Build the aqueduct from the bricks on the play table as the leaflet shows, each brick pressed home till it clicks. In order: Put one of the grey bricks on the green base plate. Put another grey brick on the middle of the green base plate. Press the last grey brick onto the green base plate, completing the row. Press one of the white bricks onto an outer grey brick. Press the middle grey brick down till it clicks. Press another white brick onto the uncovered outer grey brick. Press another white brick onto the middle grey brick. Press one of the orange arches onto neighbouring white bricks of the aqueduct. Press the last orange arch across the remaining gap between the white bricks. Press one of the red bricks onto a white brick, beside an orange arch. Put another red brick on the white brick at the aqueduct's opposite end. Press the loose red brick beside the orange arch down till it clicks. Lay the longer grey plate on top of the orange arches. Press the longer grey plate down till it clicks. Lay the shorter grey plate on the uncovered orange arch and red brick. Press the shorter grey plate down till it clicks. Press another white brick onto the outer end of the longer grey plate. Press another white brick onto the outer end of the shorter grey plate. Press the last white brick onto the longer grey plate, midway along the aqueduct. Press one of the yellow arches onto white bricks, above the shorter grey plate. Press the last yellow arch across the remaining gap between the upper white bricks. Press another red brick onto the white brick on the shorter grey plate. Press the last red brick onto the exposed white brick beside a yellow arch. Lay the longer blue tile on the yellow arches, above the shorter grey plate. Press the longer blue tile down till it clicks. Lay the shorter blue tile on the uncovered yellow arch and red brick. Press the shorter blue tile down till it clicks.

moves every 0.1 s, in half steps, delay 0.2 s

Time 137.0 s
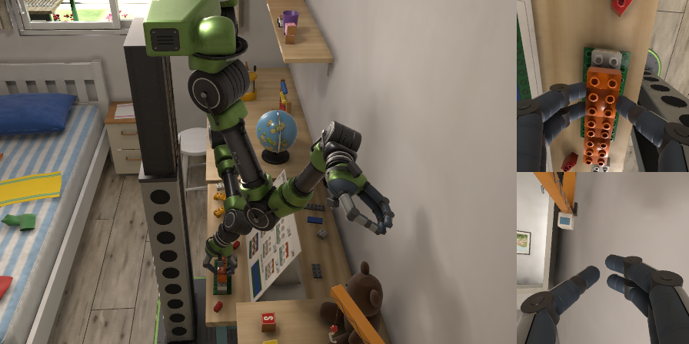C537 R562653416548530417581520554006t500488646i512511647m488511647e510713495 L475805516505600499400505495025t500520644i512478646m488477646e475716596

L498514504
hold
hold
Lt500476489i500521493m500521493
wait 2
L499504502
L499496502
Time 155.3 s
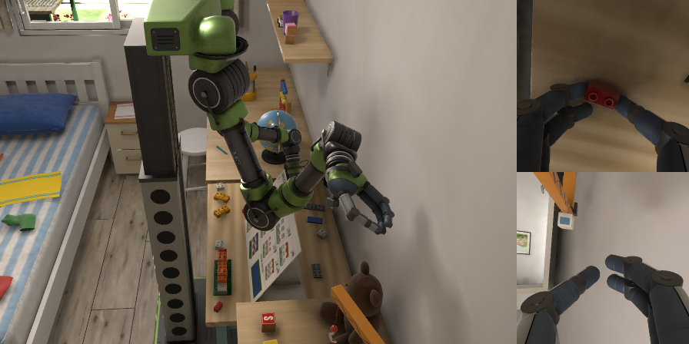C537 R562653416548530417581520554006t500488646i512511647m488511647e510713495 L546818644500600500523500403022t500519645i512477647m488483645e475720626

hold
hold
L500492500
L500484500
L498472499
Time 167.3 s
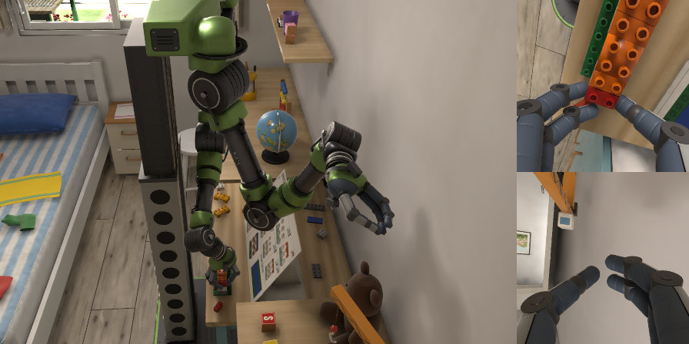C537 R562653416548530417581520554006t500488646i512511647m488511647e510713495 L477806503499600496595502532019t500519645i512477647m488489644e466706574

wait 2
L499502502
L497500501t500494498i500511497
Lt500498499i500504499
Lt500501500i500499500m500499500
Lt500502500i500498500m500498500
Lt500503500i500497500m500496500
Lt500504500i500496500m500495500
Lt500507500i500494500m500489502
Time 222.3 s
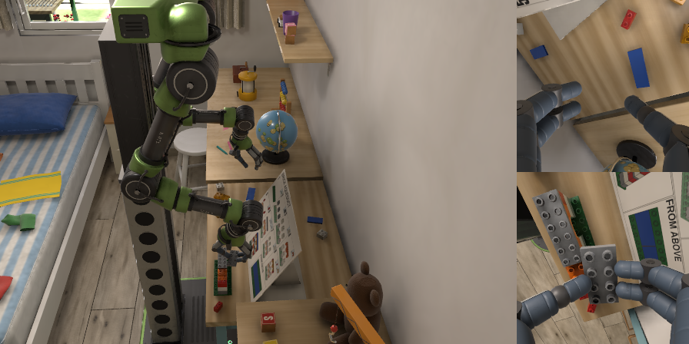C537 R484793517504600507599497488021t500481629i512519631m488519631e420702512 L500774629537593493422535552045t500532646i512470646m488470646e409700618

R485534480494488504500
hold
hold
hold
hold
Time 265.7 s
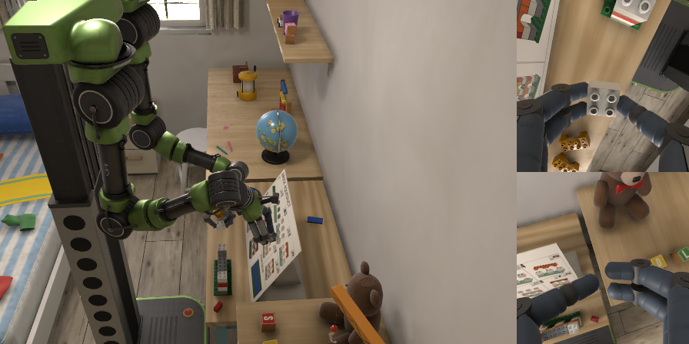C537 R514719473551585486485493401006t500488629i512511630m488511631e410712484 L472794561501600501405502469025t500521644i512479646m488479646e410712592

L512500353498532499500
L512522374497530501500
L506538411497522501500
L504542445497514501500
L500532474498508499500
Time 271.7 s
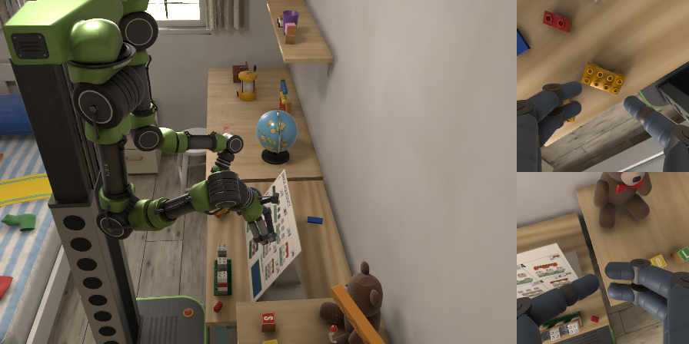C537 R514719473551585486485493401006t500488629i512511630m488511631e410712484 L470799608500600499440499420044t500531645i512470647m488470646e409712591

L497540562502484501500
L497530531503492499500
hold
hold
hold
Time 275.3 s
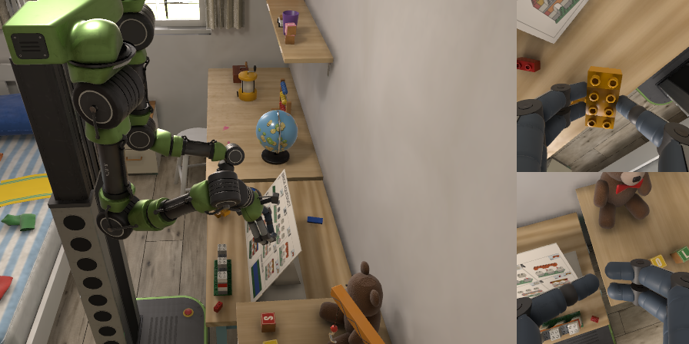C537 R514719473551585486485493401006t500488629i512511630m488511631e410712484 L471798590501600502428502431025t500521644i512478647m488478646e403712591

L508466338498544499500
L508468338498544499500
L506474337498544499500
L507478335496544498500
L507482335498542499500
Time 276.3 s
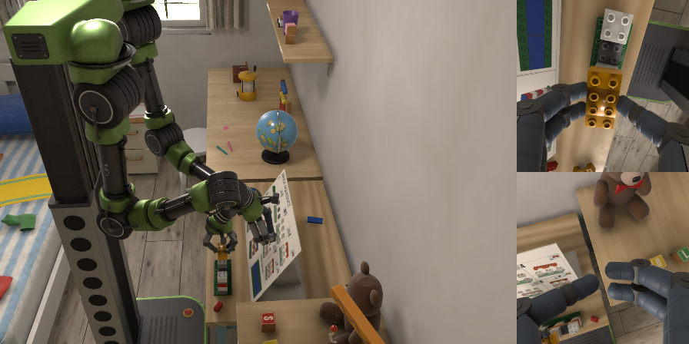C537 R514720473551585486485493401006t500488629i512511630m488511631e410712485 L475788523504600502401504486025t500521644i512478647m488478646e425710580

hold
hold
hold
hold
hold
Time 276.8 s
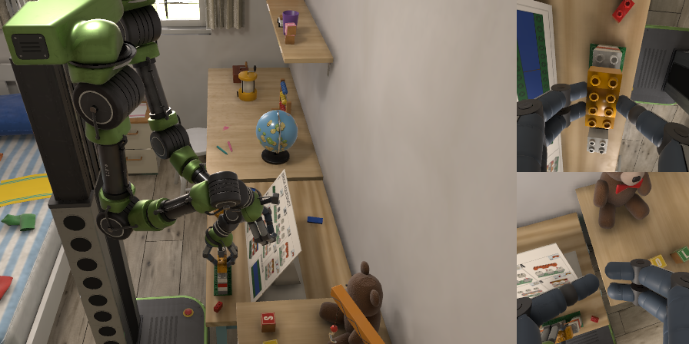C537 R514720473551585486485493401006t500488629i512511630m488511631e410712485 L476792515505600501400505494025t500521644i512478647m488478646e431708572

L499504502
L499508502497498501500
L499510502
L497508501
L497506501
L497506501t500481493i500520492
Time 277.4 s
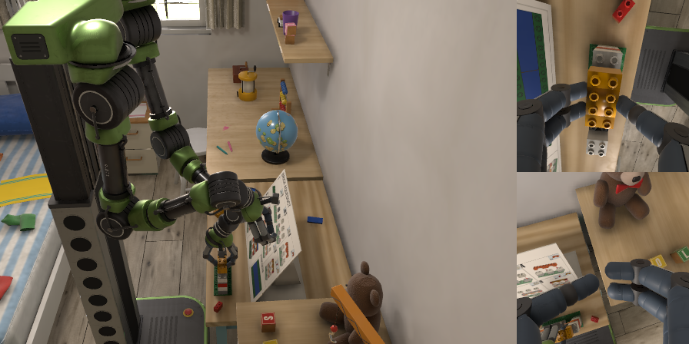C537 R514720473551585486485493401006t500488629i512511630m488511631e410712485 L476793515504600500400504493025t500521644i512478647m488478646e432708572

L499508502
L498510504
L497512503
L497514503
Lt500479492i500520493
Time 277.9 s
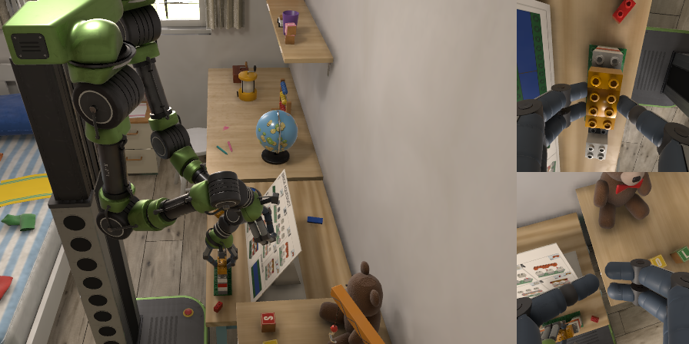C537 R514719473551585486485493401006t500488629i512511630m488511631e410712485 L476794515504600500400504493025t500521644i512479646m488478646e432708572

hold
hold
L497504501
L497498501
L499496502
L499498502
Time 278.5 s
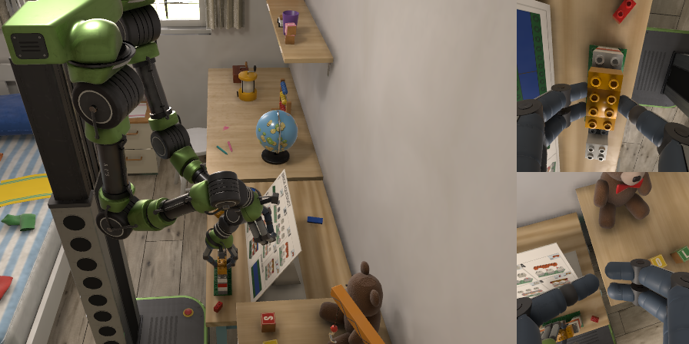C537 R514720473551585486485493401006t500488629i512511630m488511631e410712485 L476794515504600499400504493025t500521644i512479646m488479645e432708572

L499502502
L497506503498502499500
L497510503
L497514503
L497516503500500500500
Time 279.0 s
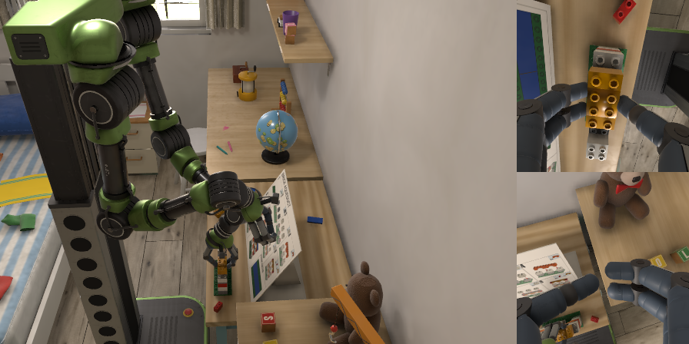C537 R514719473551585486485493401006t500488629i512511630m488511631e410712485 L476794515504600499400504493025t500521644i512479646m488479646e432708572

L497516503
L497516503t500477490i500519493m500518494
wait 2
Lt500476490i500520493m500519494
Lt500475489i500522493m500520493
Lt500474488i500522492m500521493
L497510503
L499502502
L499498502
L499492502
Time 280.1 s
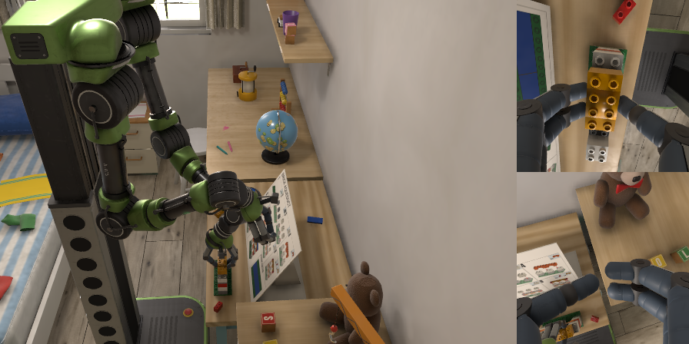C537 R514719473551585486485493401006t500488629i512511630m488511631e410712485 L476795515505600499400505493025t500521644i512479646m488479645e432708572

L499492502
L497492501
hold
hold
Lt500475489
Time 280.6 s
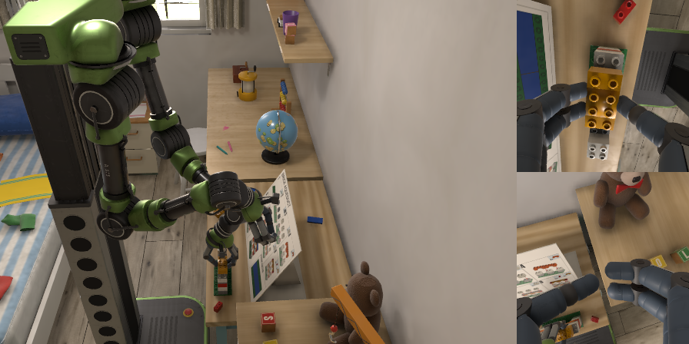C537 R514720473551585486485493401006t500488629i512511630m488511631e410712484 L476794515504600499400504493025t500521644i512478646m488478646e432708572

hold
hold
L499500502502500496500
L497502503502500495500
hold
L495504502
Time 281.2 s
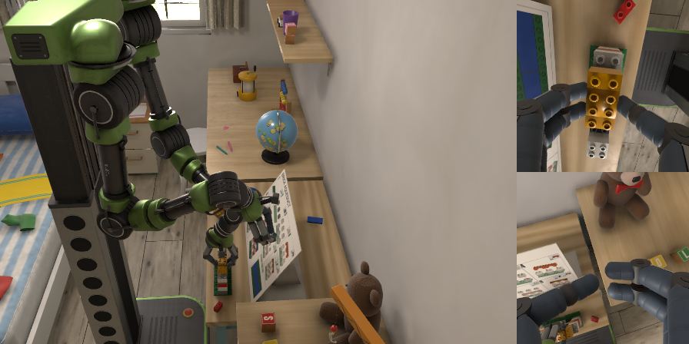C537 R514720473551585486485493401006t500488629i512511630m488511631e410712485 L476793515505600499400505493025t500521644i512478646m488478646e432708572

L497506501
L497508501
L499510502
L499510502
L499512502
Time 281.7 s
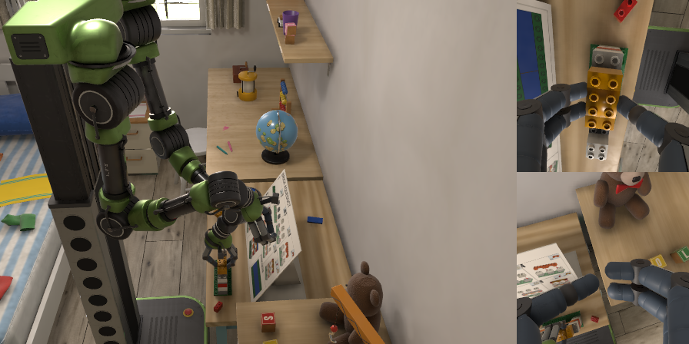C537 R514719473551585486485493401006t500488629i512511630m488511631e410712485 L476794515507600500400507493025t500521644i512478646m488478646e431708572

L499512502
hold
hold
hold
L497510503
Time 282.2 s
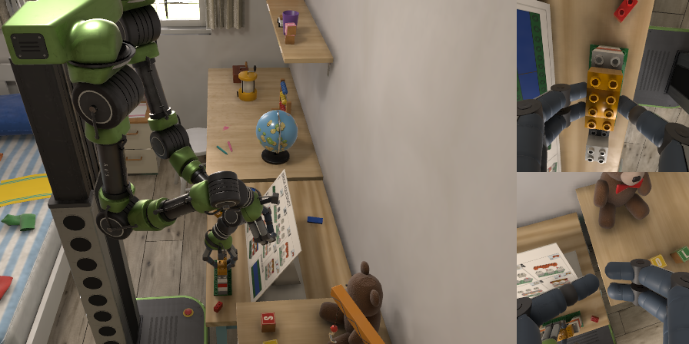C537 R514719473551585486485493401006t500488629i512511630m488511631e410712485 L476795515507600500400507493025t500521644i512479646m488478646e432708572

hold
hold
L499510502
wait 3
L499506502t500487496i500511497m500511497
L500502500t500501500i500501500m500501500
L500500500t500501500i500499500m500499500
Lt500502500i500497500m500497500
Lt500503500i500496500m500496500
L497500501t500505500i500494500m500494500
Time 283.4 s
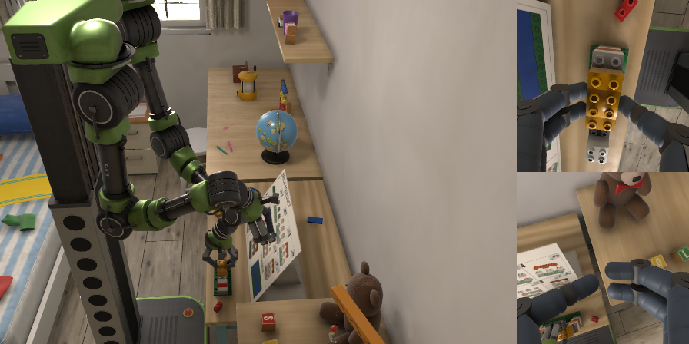C537 R514720473551585486485493401006t500488629i512511630m488511631e410712485 L476796515507600500400507493028t500523644i512478646m488477646e432708572

Lt500506501
hold
Lt500503501i500498500
L499496502
L499488502
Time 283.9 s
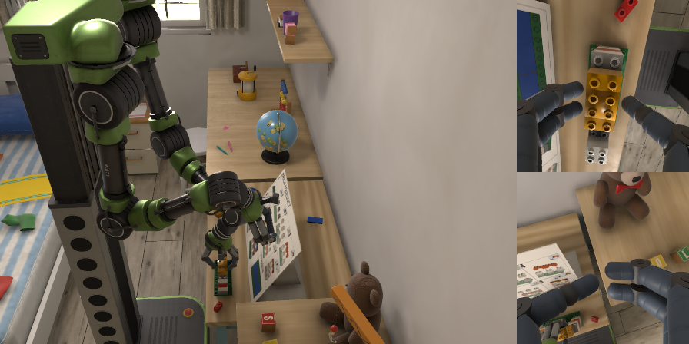C537 R514719473551585486485493401006t500488629i512511630m488511631e410712485 L476796515507600500400507493041t500529645i512471646m488471646e432708572

L498474504
L492458514500498500500
L488450532
L488462571500496500500t500501500
L491484610500494500500
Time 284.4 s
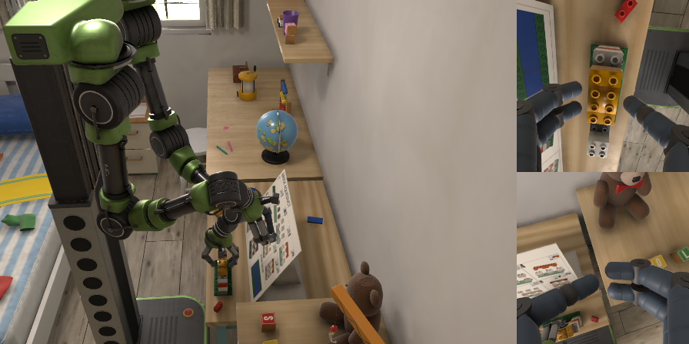C537 R514720473551585486485493401006t500488629i512511630m488511631e410712485 L476792515507600500400507493043t500530645i512470646m488471646e430708573

L495510642501494503500
L495530655
L494548657501506503500
L492562654501518503500
L490566653501534503500
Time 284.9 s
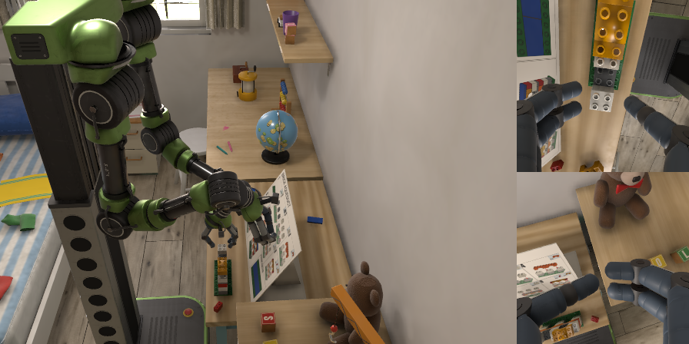C537 R514719473551585486485493401006t500488629i512511630m488511631e410712485 L474790536506600500401505490044t500531645i512470646m488471646e420712586

L486562656501550503500
L485550659503566503500
L485536664504580502500
L484518666504588502500
L484506666505592502500
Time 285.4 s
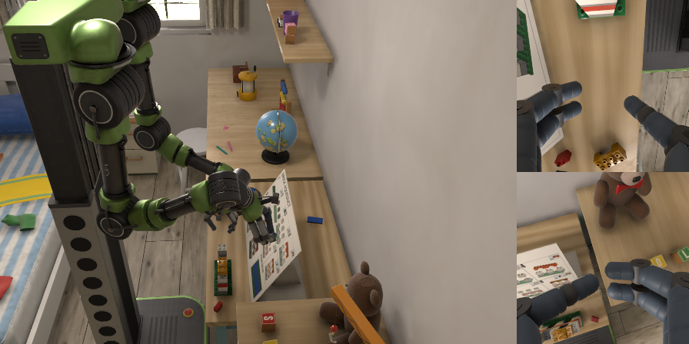C537 R514719473551585486485493401006t500488629i512511630m488511631e410712485 L473802568503600498401504514044t500531645i512470646m488471646e412712591

L486500651505588502500
L488504632507578503500
L490516596505558502500
L496526564505540502500
L498524534
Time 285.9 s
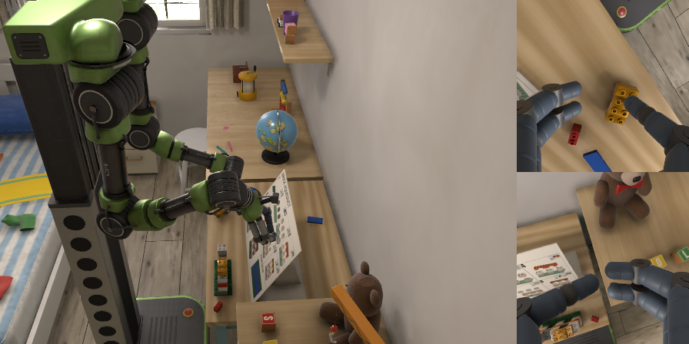C537 R514719473551585486485493401006t500488629i512511630m488511631e410712485 L470804600501600498426502567044t500531645i512470646m488471646e404712592

L500516515503510499500
hold
hold
hold
L500518500
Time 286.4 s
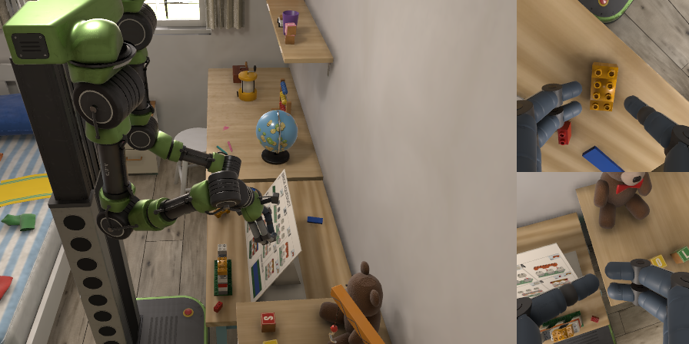C537 R514719473551585486485493401006t500488629i512511630m488511631e410712484 L470808608500600499439500579044t500531645i512470646m488471646e404712592

L503534503
L503546503
L501542503t500496500i500504500m500503500
L500532500t500489500i500511500m500511500
L500520500t500494499i500504500m500504500
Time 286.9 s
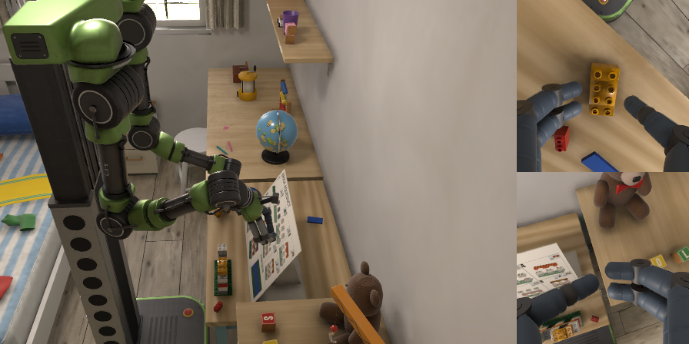C537 R514719473551585486485493401006t500488629i512511630m488511631e410712484 L470811608500600500439500579044t500531645i512470646m488471646e407712592

Lt500499500
Lt500500501i500501500m500500501
Lt500488497i500510498m500509498
L498500499t500477492i500518495m500518495
Lt500473487i500521492m500522492
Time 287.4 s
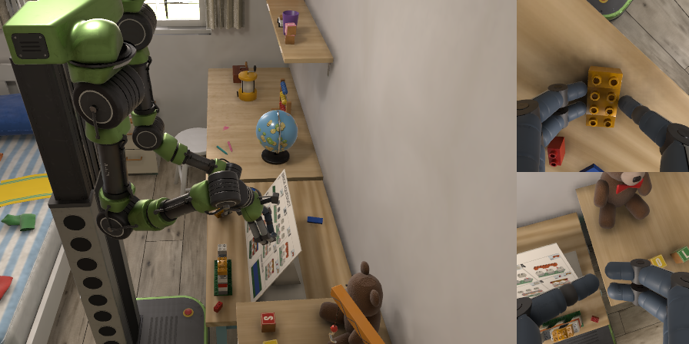C537 R514719473551585486485493401006t500488629i512511630m488511631e410712485 L470817608500600500439500579032t500525645i512476646m488476646e410712592

Lt500476489m500520493
Lt500477490m500521493
Lt500478491i500521493
L497496501
L497490501t500479491i500520493m500520493
L498474499502502501500
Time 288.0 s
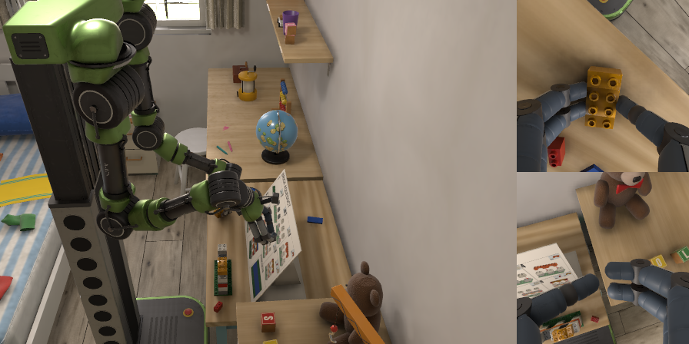C537 R514719473551585486485493401006t500488629i512511630m488511631e410712485 L470817608500600500439500579025t500520644i512478646m488478646e410712592

L498452495502504501500
L499438471500522500500
L503434438499550497500
L506438402498578499500t500480492
L507442381498598499500
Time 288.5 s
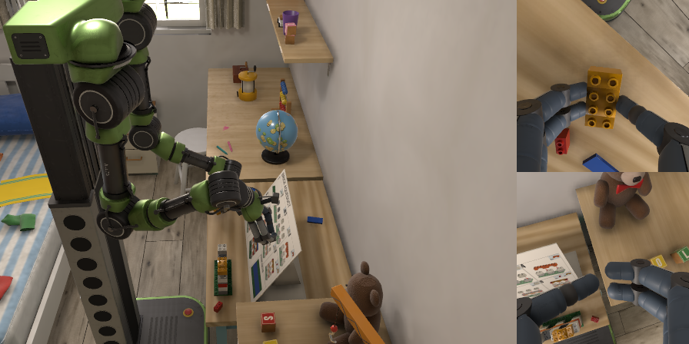C537 R514719473551585486485493401006t500488629i512511630m488511631e410712485 L470812608500600500440500580025t500520644i512478646m488478646e406712592

L507448370498606499500
L507452365497610501500
L507454364496612500500
L507454364497612501500
L508456362496614500500
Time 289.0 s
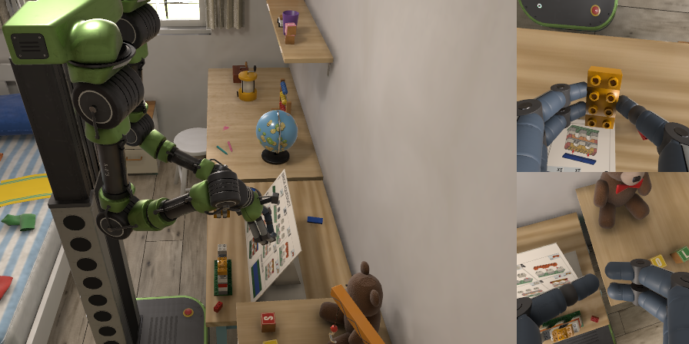C537 R514719473551585486485493401006t500488629i512511630m488511631e410712484 L472800587500600500494500600025t500521644i512478646m488478646e398711597

L508458362497612501500
L508462362497612503500
L509466360497612503500
L508476368497608503500
L507488379497598503500
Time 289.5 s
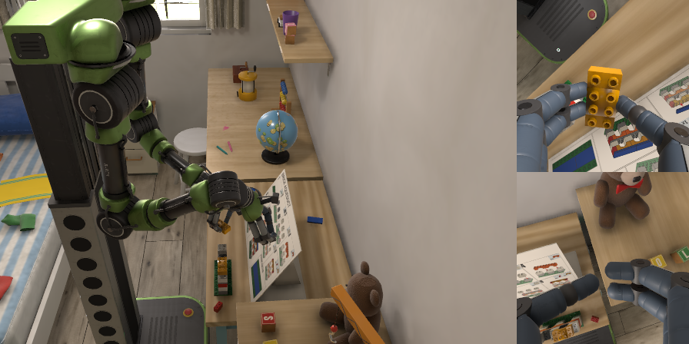C537 R514719473551585486485493401006t500488629i512511630m488511631e410712484 L474791560499600499567501574025t500521644i512478646m488478646e401711601

L506506407497576501500
L504524436497550501500
L502530466498528499500
L500522485
hold
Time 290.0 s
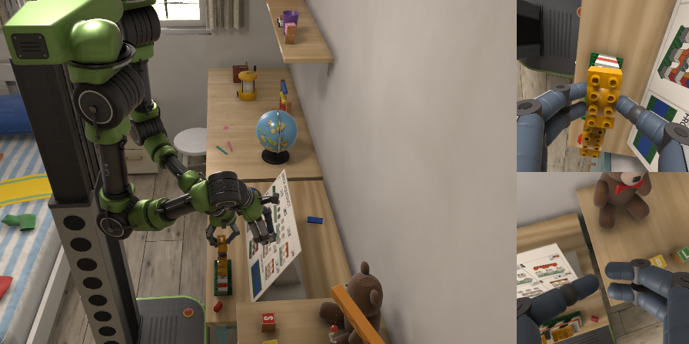C537 R514720473551585486485493401006t500488629i512511630m488511631e410712484 L475788535496600500599504516025t500521644i512478646m488478646e407712597

Lt500481493
hold
hold
L497504497499500502500i500519493m500519493
L497506492501498503500m500518493
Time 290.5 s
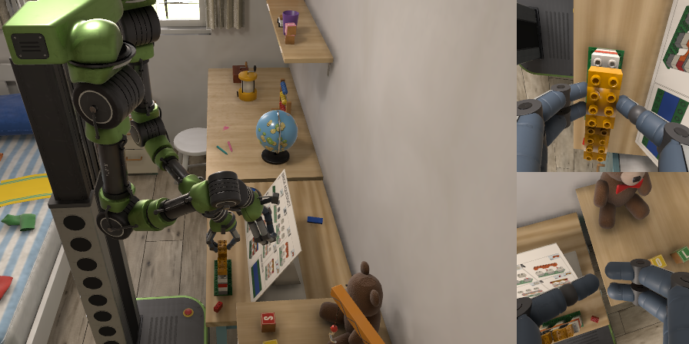C537 R514719473551585486485493401006t500488629i512511630m488511631e410712484 L476792532496600500600504507026t500521644i512478646m488478646e408712596

L498508490t500481493i500518493
L499506493
L499506497
L498508499
L497510501
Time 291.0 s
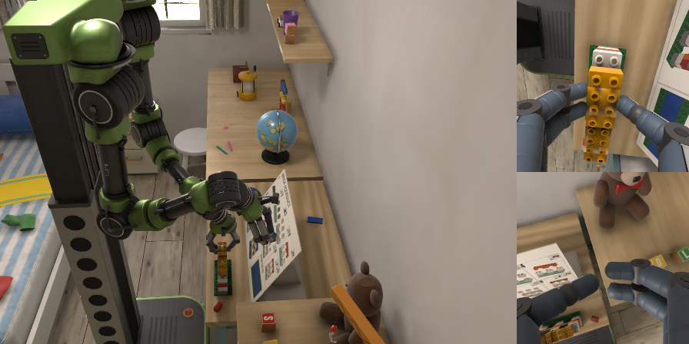C537 R514720473551585486485493401006t500488629i512511630m488511631e410712484 L475793531495600501600505508026t500521645i512479646m488479646e409712594

L497510501
L497510501
L497512501
hold
hold
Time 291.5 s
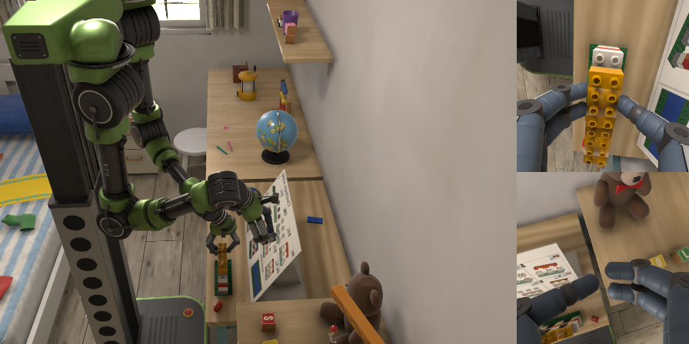C537 R514719473551585486485493401006t500488629i512511630m488511631e410712485 L475794531495600500600505508025t500521645i512479646m488479646e410712594

hold
L497510503
L497512503
Lt500480492i500518494
L497512501
hold
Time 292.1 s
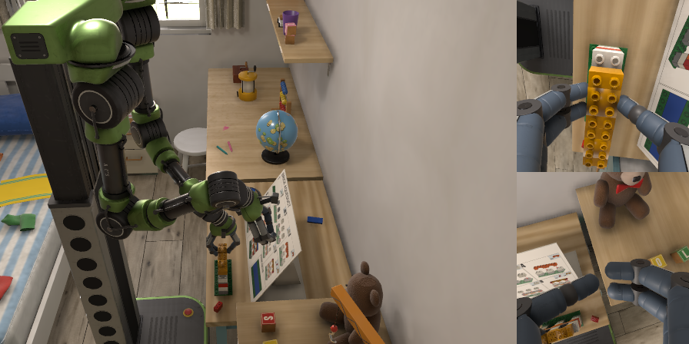C537 R514719473551585486485493401006t500488629i512511630m488511631e410712485 L475795531495600500600505508025t500521645i512479646m488479646e410712593

Lt500479492i500519493m500519493
hold
Lt500478492i500521493m500520493
L497508501t500489497i500511497m500511497
L497502501t500501500i500501500m500501500
Lt500502500i500499500m500499500
L499502502t500502500i500497500m500497500
Lt500503500i500496500m500496500
Lt500505500i500494500m500494500
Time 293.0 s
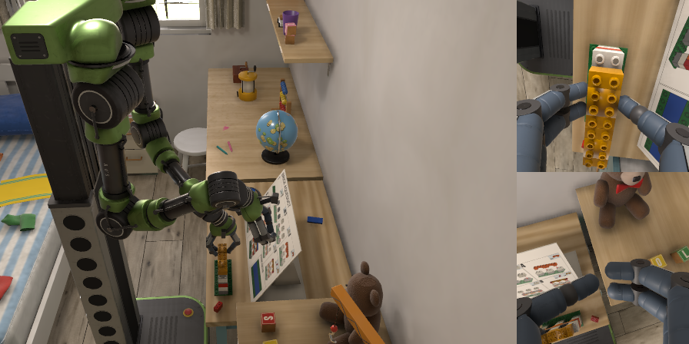C537 R514719473551585486485493401006t500488629i512511630m488511631e410712485 L475795531495600501600505508029t500523644i512478646m488477646e410712593

L497498501t500506500
Lt500505500
L497496501t500503501
L497488501i500499500
L499474502t500501501i500499501m500499501
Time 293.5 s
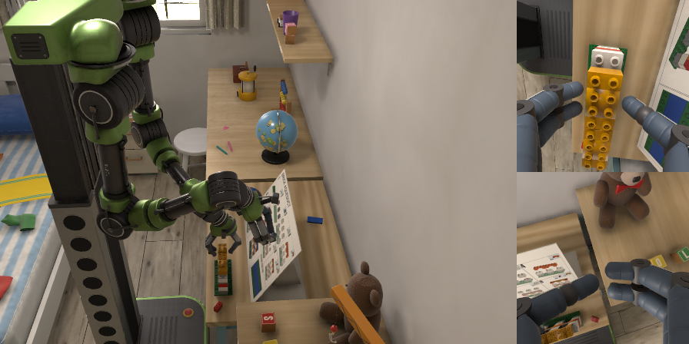C537 R514719473551585486485493401006t500488629i512511630m488511631e410712484 L475795531495600501600505508041t500529645i512471646m488471646e410712593

L499456508m500499500
L502446521500498500500i500499500m500499500
L509456559500494500500
L518474598499488497500
L523494632499484497500
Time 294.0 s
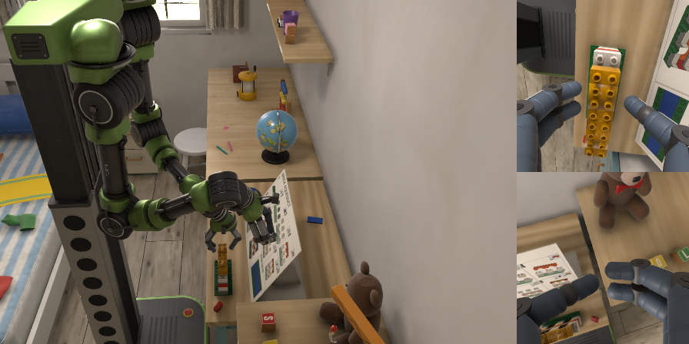C537 R514720473551585486485493401006t500488629i512511630m488511631e410712484 L476790532495600501600505508044t500531646i512470647m488470646e408712595

L527508647499482497500
L528520654501482498500
L530526655502480496500
L531530653502480496500
L530532651502480496500
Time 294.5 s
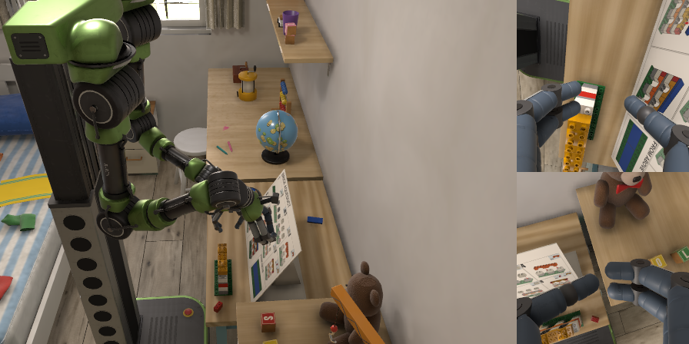C537 R514719473551585486485493401006t500488629i512511630m488511631e410712485 L481788556496600499598504518045t500531646i512470646m488469646e397711602

L528534641503482497500
L526532629503484497500
L523530611503486497500
L524528596502488496500
L524528585502490496500
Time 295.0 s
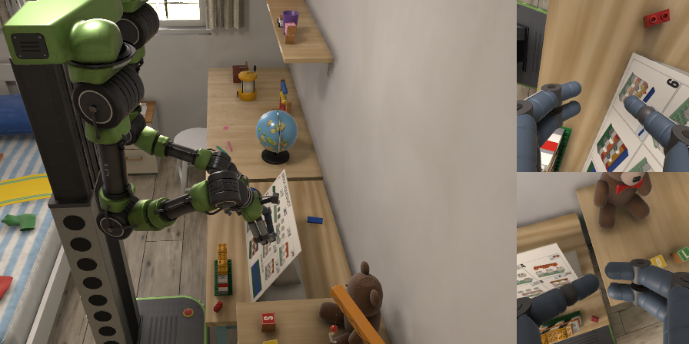C537 R514719473551585486485493401006t500488629i512511630m488511631e410712484 L487794586497600499595503531045t500531646i512470646m488469646e391710595

L526528581502492496500
L526534579503492497500
L527540577503492499500
L522546560501494498500
L517544540501496498500
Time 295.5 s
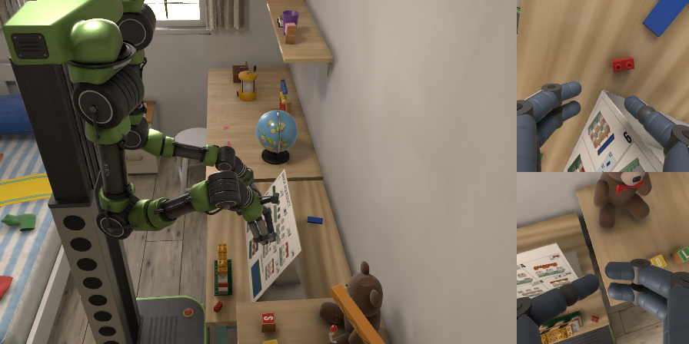C537 R514719473551585486485493401006t500488629i512511630m488511631e410712484 L492800602499600499593501537045t500531646i512470646m488469646e397711591

L506532520
hold
hold
L498500499
hold
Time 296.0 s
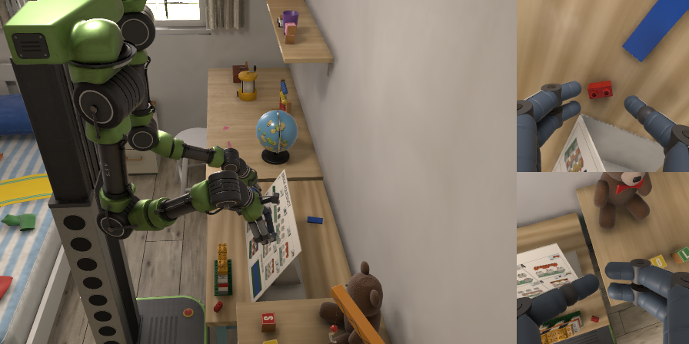C537 R514719473551585486485493401006t500488629i512511630m488511631e410712485 L496808612500600500591501541045t500531646i512470646m488469646e405712591

hold
Rt500498503i500503503m500502503
Rt500484512i500516512m500515511
Rt500461519i500538519m500538518
Rt500447514i500551514m500552514
